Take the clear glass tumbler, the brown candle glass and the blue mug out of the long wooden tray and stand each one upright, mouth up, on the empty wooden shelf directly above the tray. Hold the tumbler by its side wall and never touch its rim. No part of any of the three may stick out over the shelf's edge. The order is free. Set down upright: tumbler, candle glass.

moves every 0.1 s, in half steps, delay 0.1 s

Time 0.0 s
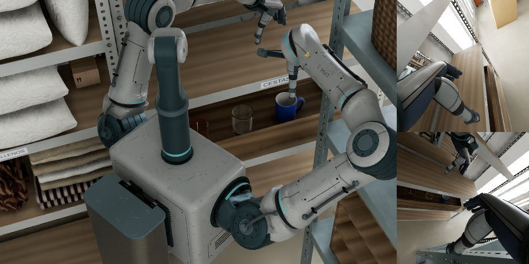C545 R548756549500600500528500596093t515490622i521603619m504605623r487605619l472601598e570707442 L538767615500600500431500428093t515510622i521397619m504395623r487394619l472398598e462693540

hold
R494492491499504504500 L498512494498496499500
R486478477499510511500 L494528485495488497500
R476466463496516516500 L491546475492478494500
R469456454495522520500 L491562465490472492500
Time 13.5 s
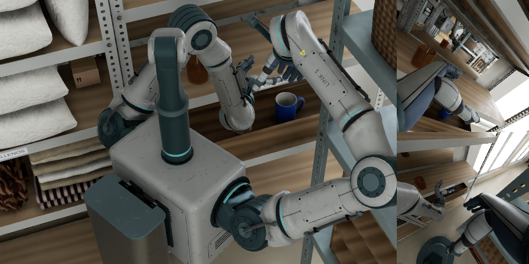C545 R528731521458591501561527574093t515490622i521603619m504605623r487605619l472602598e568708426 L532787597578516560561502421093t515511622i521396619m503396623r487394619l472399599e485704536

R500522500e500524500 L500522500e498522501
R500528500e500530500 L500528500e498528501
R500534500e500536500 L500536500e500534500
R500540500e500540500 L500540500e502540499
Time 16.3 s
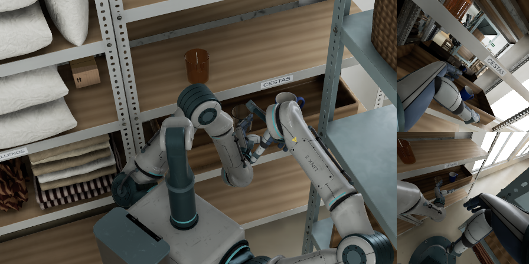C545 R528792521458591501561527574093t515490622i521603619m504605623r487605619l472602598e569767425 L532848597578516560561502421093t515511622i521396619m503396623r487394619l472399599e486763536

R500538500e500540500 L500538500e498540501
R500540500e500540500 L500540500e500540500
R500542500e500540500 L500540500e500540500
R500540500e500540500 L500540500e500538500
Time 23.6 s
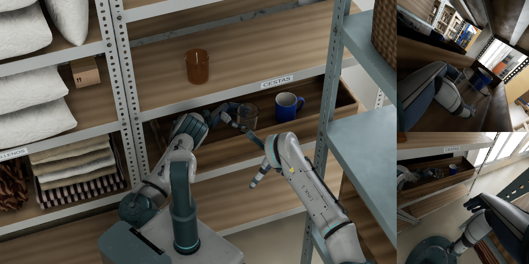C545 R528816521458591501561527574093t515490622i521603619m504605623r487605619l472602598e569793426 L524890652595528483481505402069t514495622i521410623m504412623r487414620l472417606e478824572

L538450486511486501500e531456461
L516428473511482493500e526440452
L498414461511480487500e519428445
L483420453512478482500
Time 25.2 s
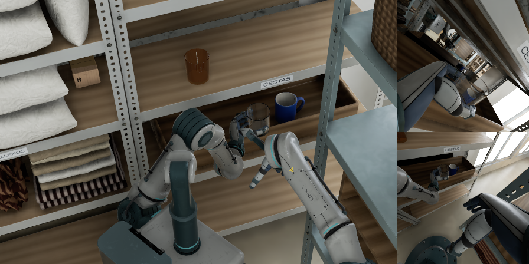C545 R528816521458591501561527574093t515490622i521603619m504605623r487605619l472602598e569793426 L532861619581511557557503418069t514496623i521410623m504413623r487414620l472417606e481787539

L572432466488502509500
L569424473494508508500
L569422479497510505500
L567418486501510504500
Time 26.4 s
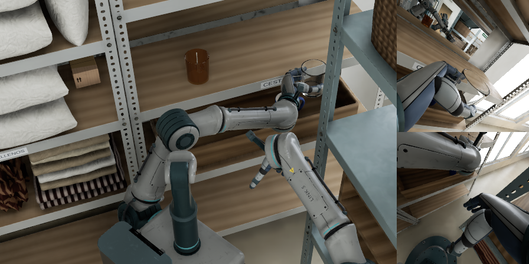C545 R528816521458591501561527574093t515490622i521603619m504605623r487605619l472602598e568793426 L571809614582523552553503415069t515496623i520411623m504413623r487414620l472417606e472778530

L499450583502496499500
L492472595
L488488601500498500500
L485502597502498499500
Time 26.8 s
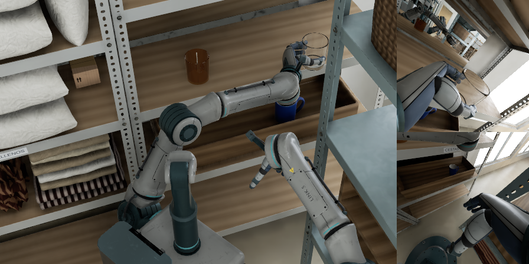C545 R528816521458591501561527574093t515490622i521603619m504605623r487605619l472602598e568793426 L571798631581523554554503416069t515496623i520411623m504413623r487415620l472417606e473783541

L483512585502498499500
L485516568
L488514549499498498500
L492508525
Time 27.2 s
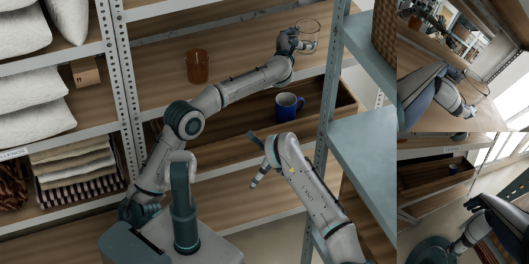C545 R528816521458591501561527574093t515490622i521603619m504605623r487605619l472602598e568793426 L568800650581523555555504417069t515496623i520411623m504413623r487415620l472417606e475791552

hold
hold
hold
L500510500t501477497i500512501
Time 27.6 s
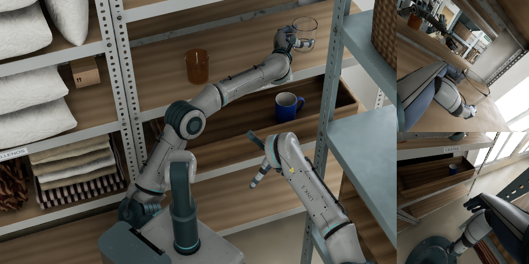C545 R528816521458591501561527574093t515490622i521603619m504605623r487605619l472602598e568793426 L567801654580523555556503417069t515496623i520411623m504413623r487415620l472417606e475793554

L500522500
L500522500
L500516500t501483499i500509501m500506500r500502500
Lt500494500i500503501m500502500r500501500
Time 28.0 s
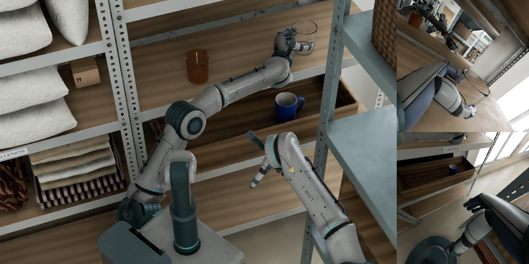C545 R528816521458591501561527574093t515490622i521603619m504605623r487605619l472602598e568793426 L567805654580523555556503417069t515496623i521410623m504413623r487414620l472417606e476793554

Lt500501500i500499500m500499500r500499500l500499500
L501498498t500503500i500497500m500497500r500497500l500497499
Lt501505500i500496499m500495500r500495500l500495499
Lt501515499i500486496m500483499r500482500l499485494
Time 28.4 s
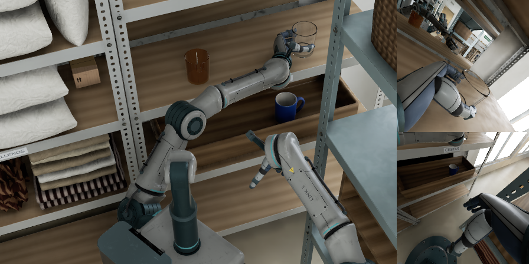C545 R528816521458591501561527574093t515490622i521603619m504605623r487605619l472602598e568793426 L567806654580523555556503417073t514498623i521408622m504411623r487413620l472416606e476793554

L500500500t501512499m500486499l499486494
Lt500507499i501493498l500489495
Lt500501500i501499500m500496500r501496499l500494497
hold
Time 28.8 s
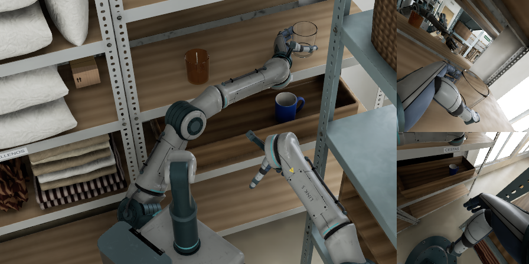C545 R528816521458591501561527574093t515490622i521603619m504605623r487605619l472602598e568793426 L567805654580523555556503417093t515510622i521396619m504396623r487396620l471401600e476793554

L495500497
L475496484e482470480
L458490468
L455484448504498499500
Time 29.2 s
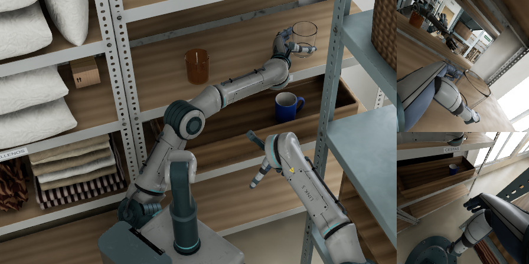C545 R528816521458591501561527574093t515490622i521603619m504605623r487605619l472602598e568793426 L565805652580523555556503417093t515510622i522397619m504394623r488395619l471399599e474791552

L463486433505498497500
L485486415509498494500
L507488401514498490500
L522494397518498489500
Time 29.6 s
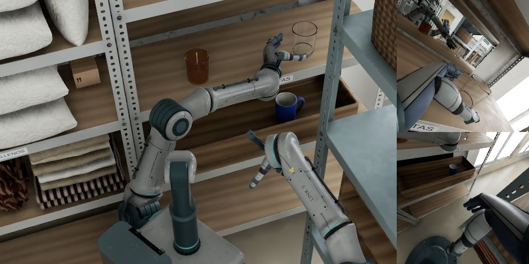C545 R528816521458591501561527574093t515490622i521603619m504605623r487605619l472602598e569793426 L558802638580517557557505418093t515510622i522397619m504394623r488395619l471399598e467780540

L528502397517500487500
L530518403519504485500
L525538415518510483500e519504478
L516562436516518483500e507508519
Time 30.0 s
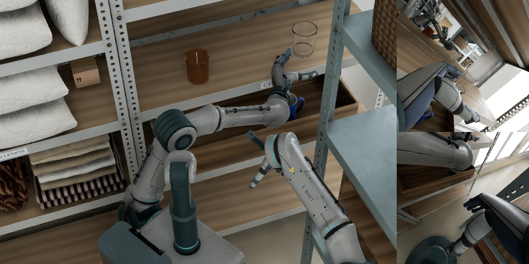C545 R528816521458591501561527574093t515490622i521603619m504605623r487605619l472602598e568793426 L563802616582501558557511419093t515510622i522397619m504394623r488395619l471399598e471777526

L508582459514524482500e516514529
L497596480510528485500
L489604497509532487500
L481606515506534492500
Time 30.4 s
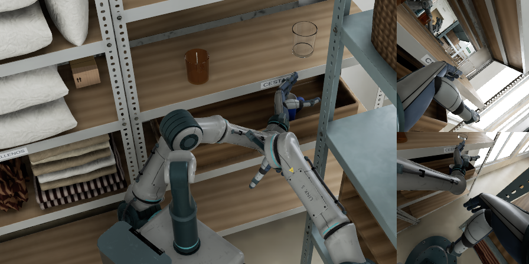C545 R528816521458591501561527574093t515490622i521603619m504605623r487605619l472602598e569793426 L565817605589485543545513411093t515510622i522397619m504394623r488395619l471399598e475780530

L477604531506534498500
L475594544505532505500
L471584553503530512500
L470576564503526520500
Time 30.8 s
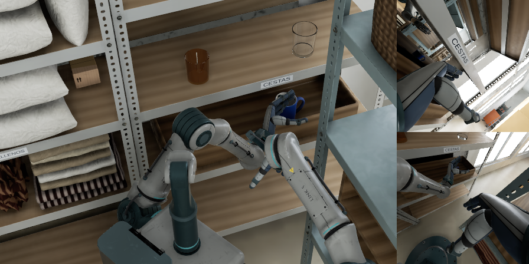C545 R528816521458591501561527574093t515490622i521603619m504605623r487605619l472602598e569793426 L560840610597482518521516404093t515510622i522397619m504394623r488395619l471399598e482789542

L470570574501522527500e494536553
L473560576498514532500e489526542
L474550573495506535500e484516533
L479540570495498536500e487510520
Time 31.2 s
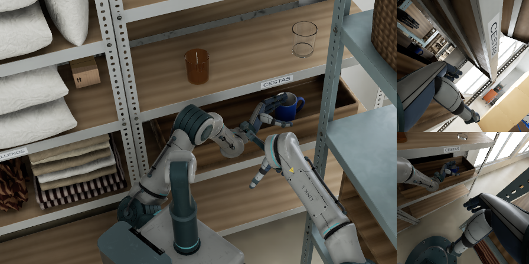C545 R528816521458591501561527574093t515490622i521603619m504605623r487605619l472602598e569793426 L554856624600500502502518402093t515510622i522397619m504394623r488395619l471399598e481798554

L484536564495490535500
L489534561494484533500
L492530554496480530500
L495526549495478526500
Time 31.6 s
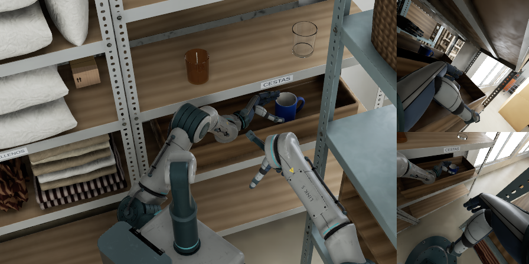C545 R528816521458591501561527574093t515490622i521603619m504605623r487605619l472602598e568793426 L550866639597525506502514401093t515510622i522397619m504394623r488395619l471399598e479800558

L497526542494476524500
L497522536495478520500
L499516527497484513500
L499508513500490506500
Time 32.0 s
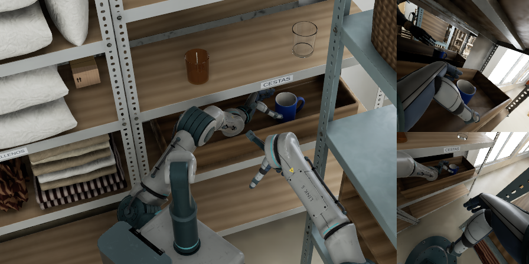C545 R528816521458591501561527574093t515490622i521603619m504605623r487605619l472602598e568793426 L549872650588543520516512402093t515510622i522397619m504394623r488395619l471399598e483803556

L501502502
hold
L500500500
L502504506502502501500
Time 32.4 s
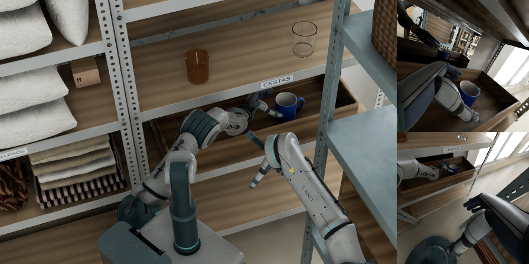C545 R528816521458591501561527574093t515490622i521603619m504605623r487605619l472602598e568793426 L548873652586545524520513403093t515510622i522397619m504394623r488395619l471399598e485804555

L509512525510506506500
L516524543517510508500
L519538555518516512500
L517548557514520513500e488582555
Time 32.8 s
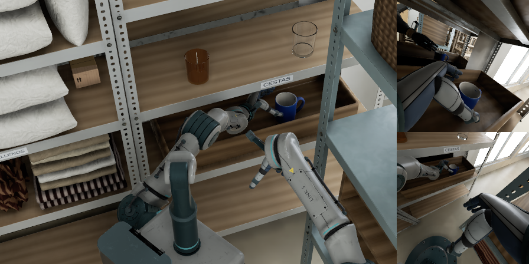C545 R528816521458591501561527574093t515490622i521603619m504605623r487605619l472602598e568793426 L550876657585547523515520403093t515510622i522397619m504394623r488395619l471399598e486810559

L514558544502524508500e475584554
L515562525488522503500
L518552512479514499500
L522538506474508497500
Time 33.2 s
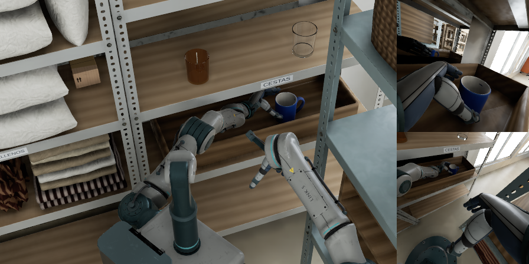C545 R528816521458591501561527574093t515490622i521603619m504605623r487605619l472602598e569793426 L554888666585552509497522402093t515510622i522397619m504394623r488395619l471399598e481827571

L523526502478506496500
L519518503487504497500
L513508501493502498500
hold
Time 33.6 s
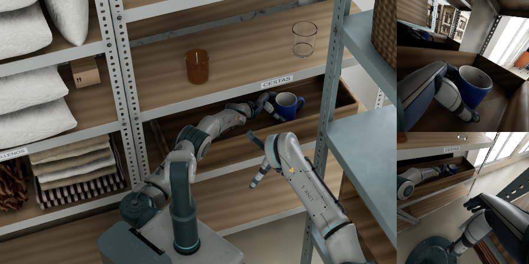C545 R528816521458591501561527574093t515490622i521603619m504605623r487605619l472602598e569793426 L559895666586550497492507401093t515510622i522397619m504394623r488395619l471399598e479839574

hold
hold
Lt500493500i500506502m500508500r500508500l501505503
Lt500488500i499511503m500512500r500512500l501508504
Li499511503m500511500r500512500l501509504
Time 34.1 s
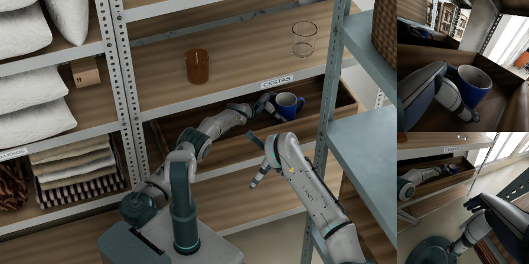C545 R528816521458591501561527574093t515490622i521603619m504605623r487605619l472602598e569793426 L559895666587550496492506400093t515509622i522398619m504396623r488396620l472399599e479840574

Lt500490499i500511502m500511499r500511500l500509504
Lt500502500i500510501m500511500r500511500l500507503
Li500498500m500512500r500511500l500506502
Lm500512500r500511500l500509503
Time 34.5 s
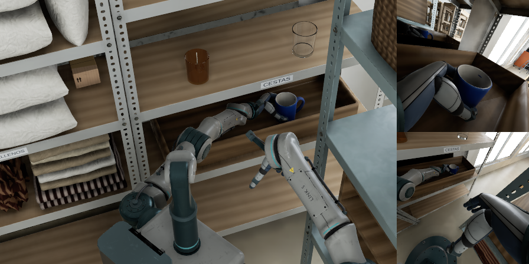C545 R528816521458591501561527574093t515490622i521603619m504605623r487605619l472602598e569793426 L559895666587550496492506400075t515500622i521409622m504411623r488412620l472410604e479840574

Lt500498500i500506501m500499500r500504500l500506502
Lt500485500i500514501m500500499
Lt501473499i500520501m500502499r500502500
L502496499t501468498i500518500m500507499r500504499
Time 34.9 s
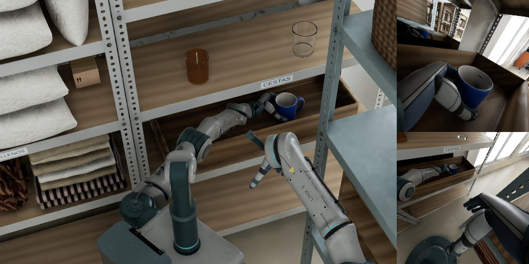C545 R528816521458591501561527574093t515490622i521603619m504605623r487605619l472602598e569793426 L559895666587550496492506400074t515502622i521412623m504415623r488419620l472418606e479840574

L506478498503504497500t500471498
L514456496509506494500m501508499
L524432496515506488500
L528422495520504482500
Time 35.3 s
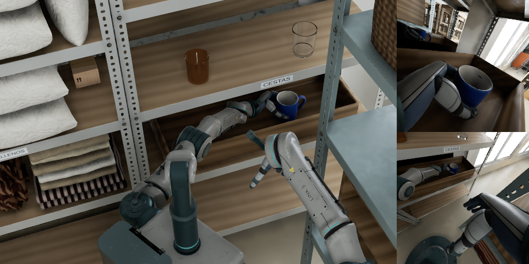C545 R528816521458591501561527574093t515490622i521603619m504605623r487605619l472602598e569793426 L561891666588548495490509401071t514500623i521413623m504415623r488418619l472418606e479838574

L524428487518492481500
L515446479512478482500
L511460472507470486500
L507472471501466489500
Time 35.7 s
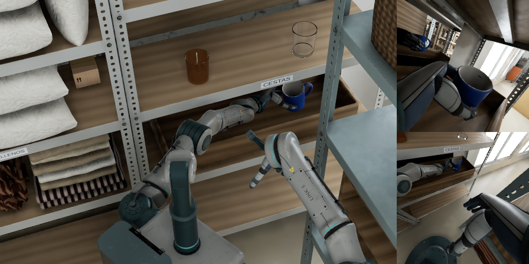C545 R528816521458591501561527574093t515490622i521603619m504605623r487605619l472602598e569793426 L566876663593536507498522402071t514500623i521413623m504415622r488418619l472418606e480828572

L503478472500466492500
L502480475498466494500t503471497i499516500
L503480472497464495500
L506480469493464496500
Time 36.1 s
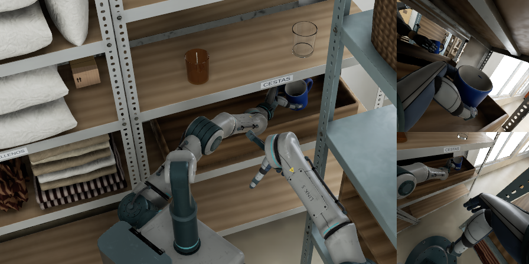C545 R528816521458591501561527574093t515490622i521603619m504605623r487605619l472602598e569793426 L567870658590530531525522406071t514500623i521413623m504415622r488418619l472418606e489818561

L510480468487466497500e532478448
L512478468484470500500e518476460
L517478464477476506500e502468475
L523472455472484512500e487458483
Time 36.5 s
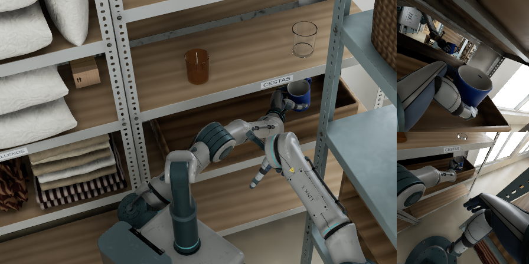C545 R528816521458591501561527574093t515490622i521603619m504605623r487605619l472602598e568793426 L568867652580533550549514414071t515500623i521413623m504415622r488419619l472418606e496813550

L528458435475498515500
L526450420481510515500
L523442415487514512500
L517438417492516508500
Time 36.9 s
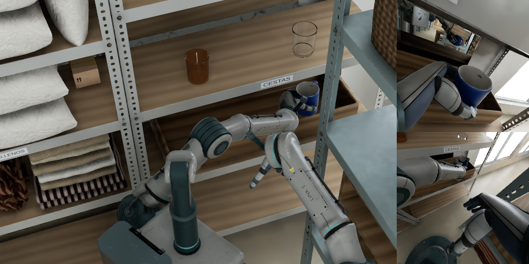C545 R528816521458591501561527574093t515490622i521603619m504605623r487605619l472602598e569793426 L573859638574549546551503414071t515500623i521413623m504415622r488419619l472418606e492801545

L511432418495514505500
L506426422499508502500
L499418434
L490408447504498499500t501472497m500507500e457458472
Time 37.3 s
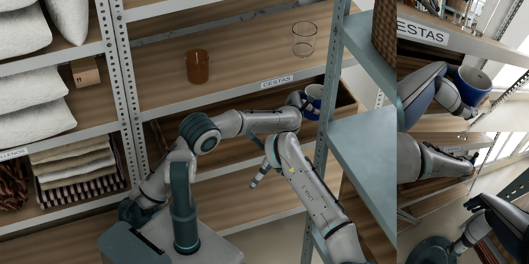C545 R528816521458591501561527574093t515490622i521603619m504605623r487605619l472602598e569793426 L576845620575554537544502410071t515500623i521413623m504415622r488419619l472418606e485788536

L481402466507494496500
L474396480507488496500
L468398496505482497500
L461402508506478498500
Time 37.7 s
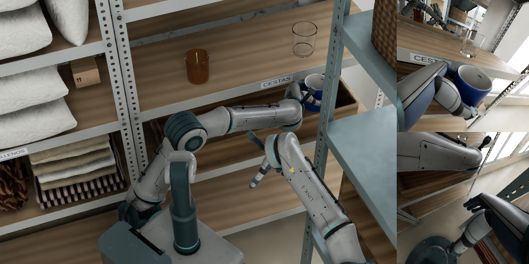C545 R528816521458591501561527574093t515490622i521603619m504605623r487605619l472602598e569793426 L572825612574552543548504412071t515500623i521413623m504415623r488419619l472418606e476780529

L452410521504474499500
L443420534502470499500
L434440547500470500500
L427462559500472500500e493498506
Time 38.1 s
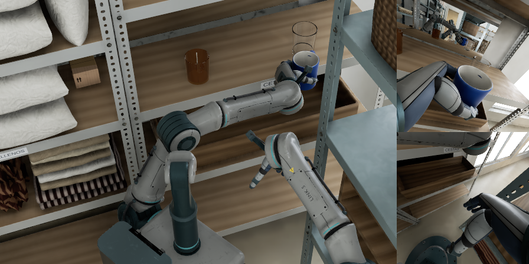C545 R528816521458591501561527574093t515490622i521603619m504605623r487605619l472602598e568793426 L561805616564550558564506423071t515500623i521413623m504415623r488419619l472418606e472778527

L425482568502476499500e495500512
L426496572502478499500e493502520
L434506569500482500500e495506526
L445510564500486500500
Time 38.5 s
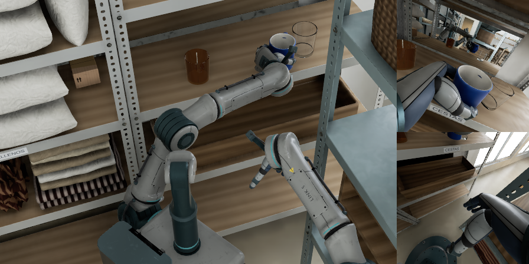C545 R528816521458591501561527574093t515490622i521603619m504605623r487605619l472602598e569793426 L545801631552550569577506437071t515500623i521413623m504415623r488419619l472418606e471778530

L460512552502490499500
L475512540
L489504522500498500500
L497500505
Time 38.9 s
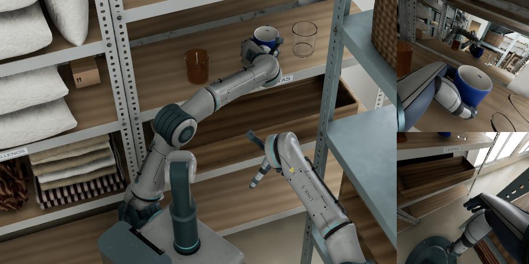C545 R528816521458591501561527574093t515490622i521603619m504605623r487605619l472602598e568793426 L535803643547550573582506443071t515500623i521413623m504415623r488419619l472418606e470779536

Lt500472497m500507499r501504500
hold
hold
L499500498
